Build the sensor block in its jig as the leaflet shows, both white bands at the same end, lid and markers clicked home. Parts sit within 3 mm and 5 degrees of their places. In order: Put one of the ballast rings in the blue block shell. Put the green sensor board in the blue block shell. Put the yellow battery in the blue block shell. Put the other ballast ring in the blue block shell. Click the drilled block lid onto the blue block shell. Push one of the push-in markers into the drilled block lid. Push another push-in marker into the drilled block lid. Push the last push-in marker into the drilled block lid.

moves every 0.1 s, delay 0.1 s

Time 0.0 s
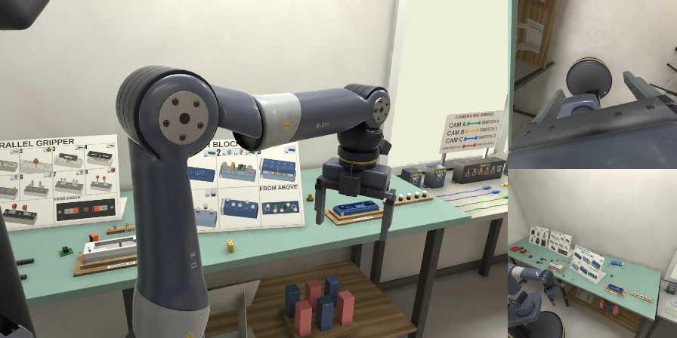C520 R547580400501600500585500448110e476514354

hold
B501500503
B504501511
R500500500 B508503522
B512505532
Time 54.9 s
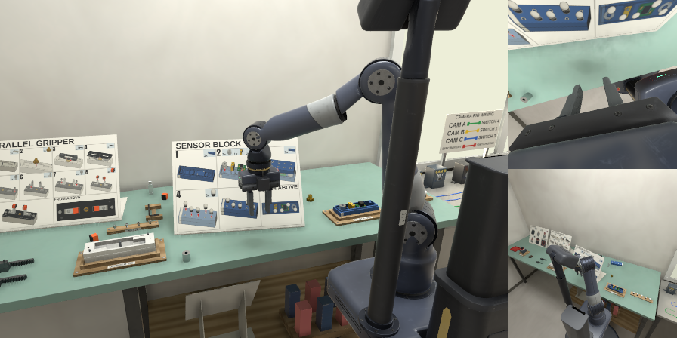C520 R505615489501600500596499528040e573518462

R452508477
R451506479
R449504481
R448502483
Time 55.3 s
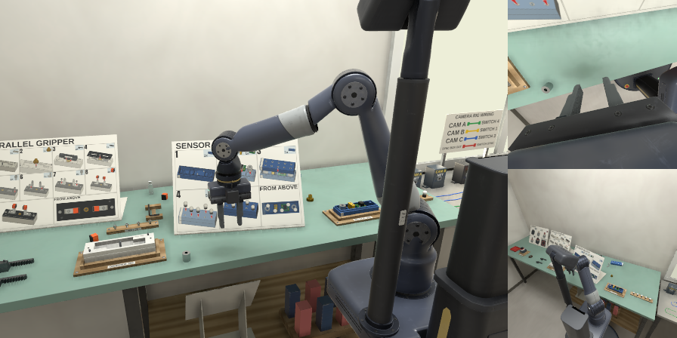C520 R481619477501600500596499528040e556525461

R449503485
R453508487
R460514489
R477520494
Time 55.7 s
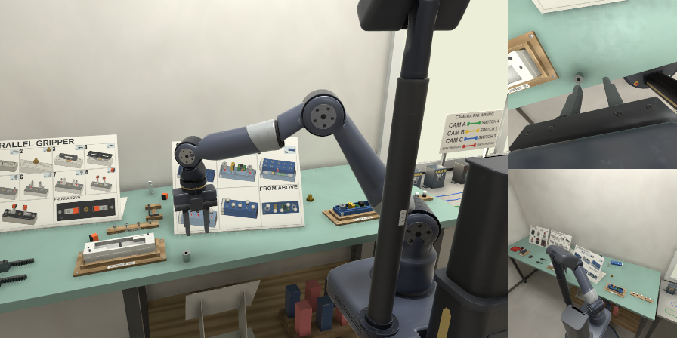C520 R459621469501600500596499528040e539537459

R492520498
R499511500
hold
hold
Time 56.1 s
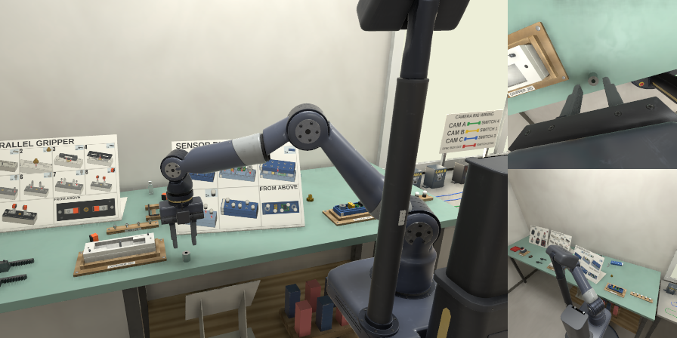C520 R452629468500600500596500528040e533544459

hold
hold
R502499500
hold
hold
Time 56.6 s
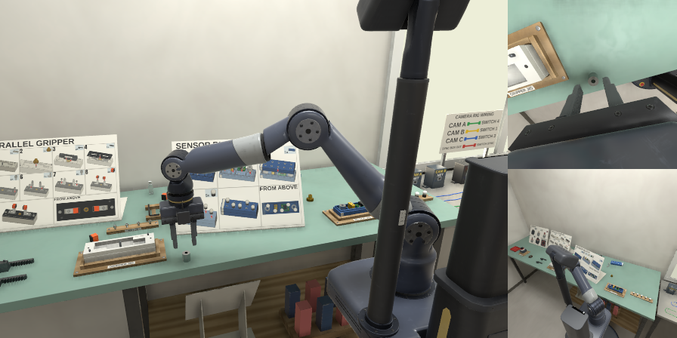C520 R453629468500600500596500528040e533543459

R502506499
R502514498
R501515498
R501512499
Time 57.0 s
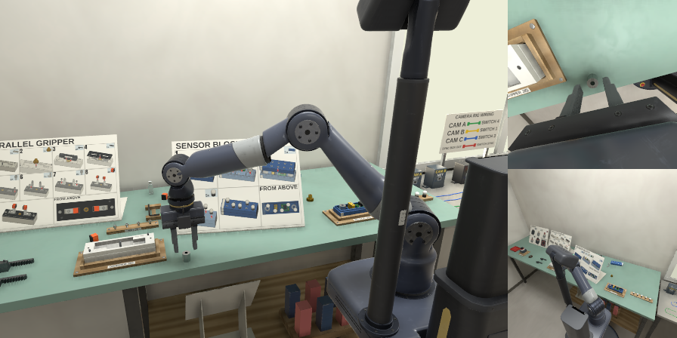C520 R453633467500600500596500528040e532544459

R501507500
R501503500
hold
hold
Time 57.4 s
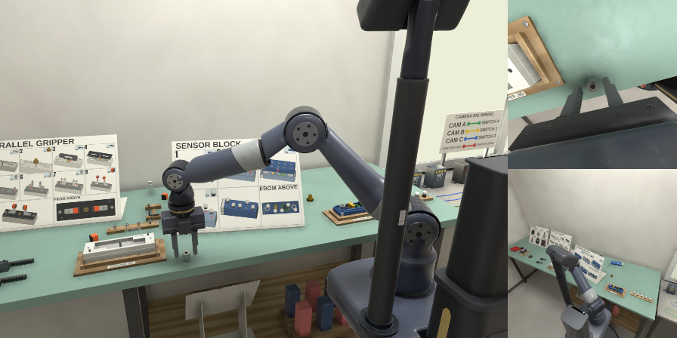C520 R453636467500600500596500528040e531545459

R501499500500500500460
hold
hold
hold
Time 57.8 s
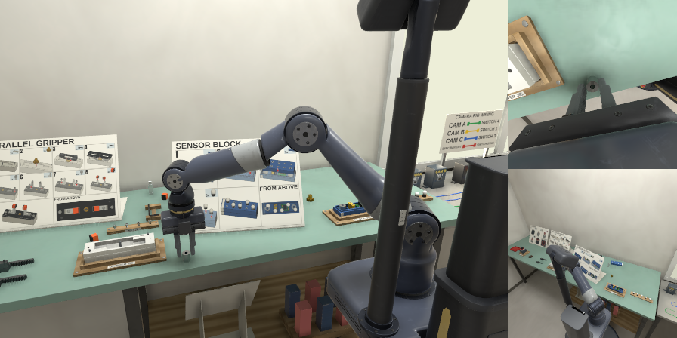C520 R453636467500600500596500528022e531545459

hold
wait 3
R501485500
R502469501
R509459504
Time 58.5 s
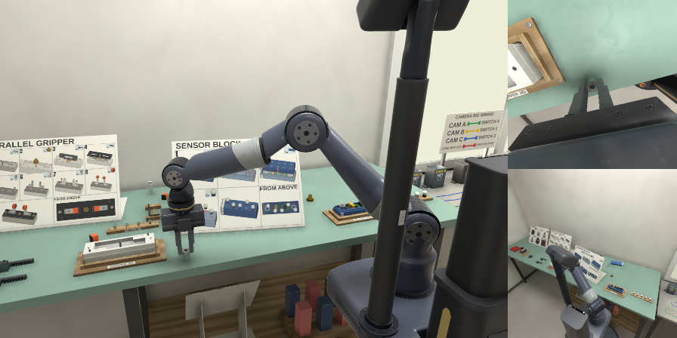C520 R453631467500600500596500528020e532545459

R519460508
R532471514
R543486518
R547495520
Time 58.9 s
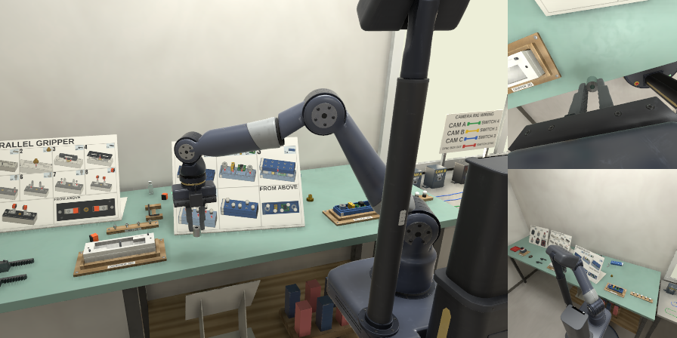C520 R463617472500600500596500528020e542535460

R548498521
R548499521
R548499521
R549499521
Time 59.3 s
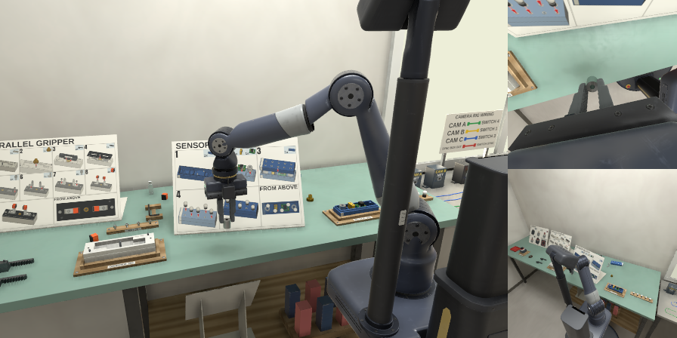C520 R481617480500600500596500528020e557525462

R548499521
R548499520
R548499520
R547499520
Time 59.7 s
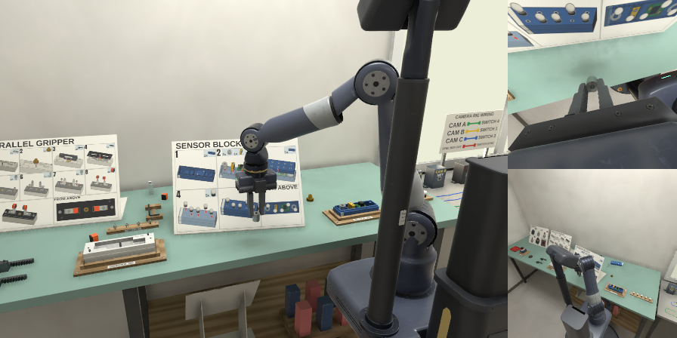C520 R505617491500600500596500528020e572518463

R548499521
R549499521
R549499521
R548499521
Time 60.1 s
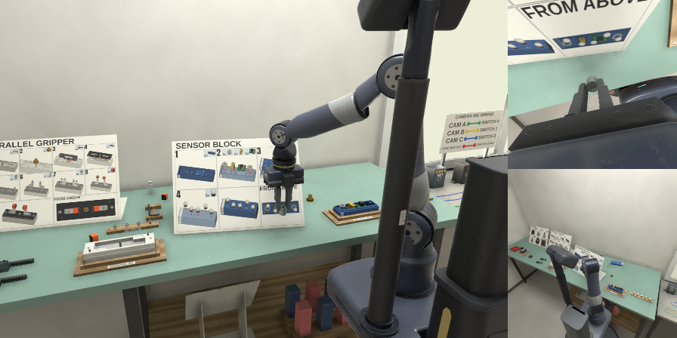C520 R525617500499600500596500528020e586515462

R548499521
R548500521500500500500
R547500521
R547499522500500499500
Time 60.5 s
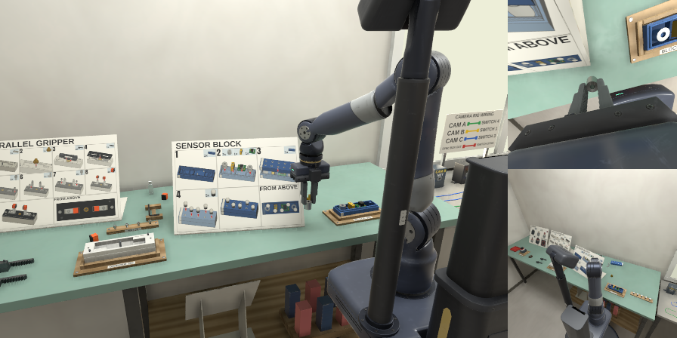C520 R544617508499600500596501528020e595514458

R548499522
R548499522
R548499522
R547499521
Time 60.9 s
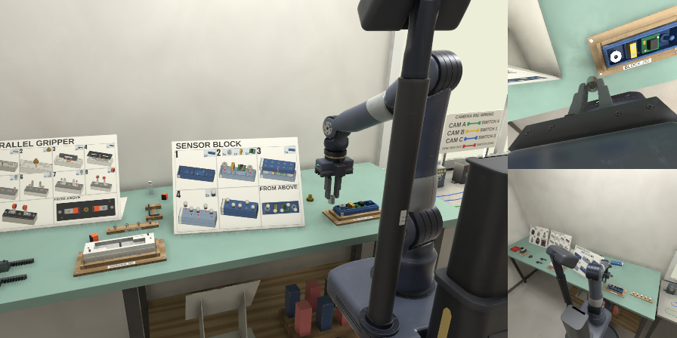C520 R567617519499600500596501528020e599514455

R547500521
R547500522
R547500522
R546501522
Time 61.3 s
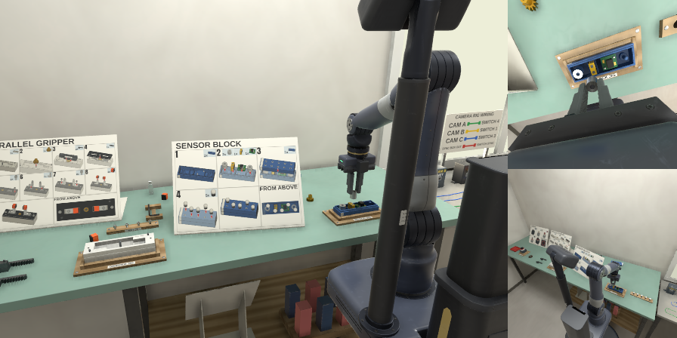C520 R588617528500600500596500528020e599514457

R543504520500500500500
R530511514
R515517508
R505512503
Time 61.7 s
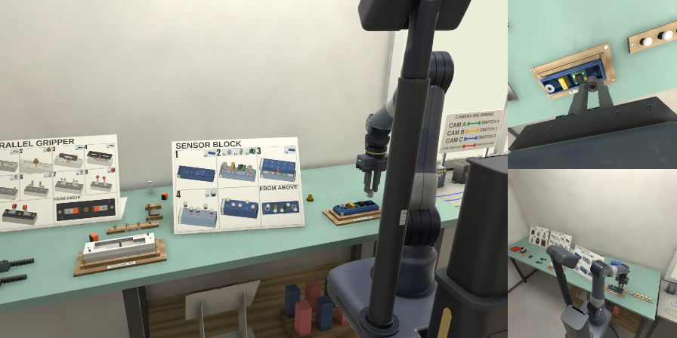C520 R603621535499600499596501528020e601514465

hold
hold
hold
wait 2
R500500500
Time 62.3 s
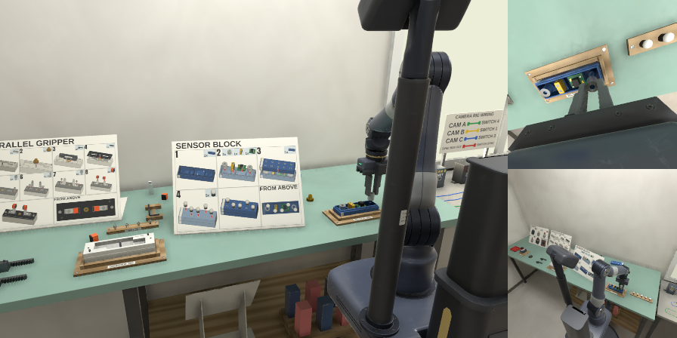C520 R603623536500600500596500528020e601515468

hold
R500500500
R500500500
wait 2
R500501500
R500503501
R501504501
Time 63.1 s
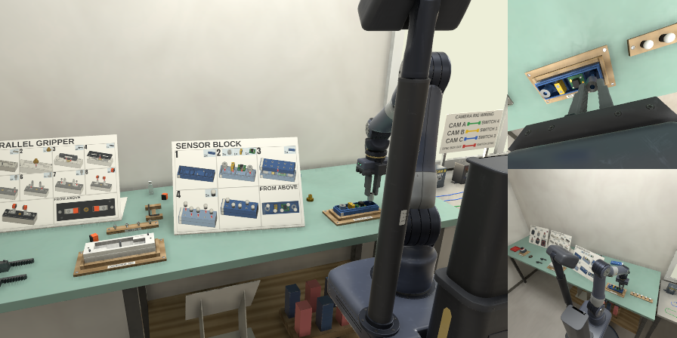C520 R603623536500600500596500528020e601515468

R501505500
R500505500
R500504500
R500504500
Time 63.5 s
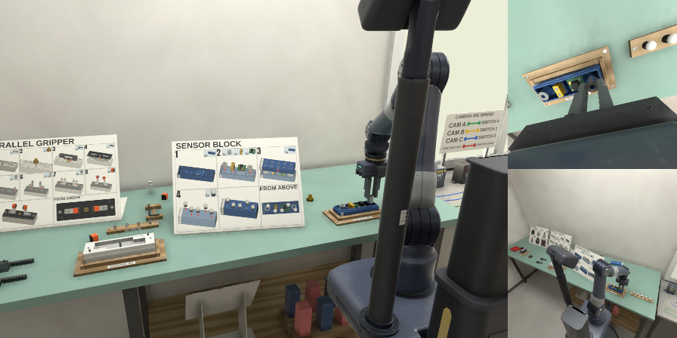C520 R603625537500600500596500528020e601515470

R500505499
R500505499
R501504500
R501504500
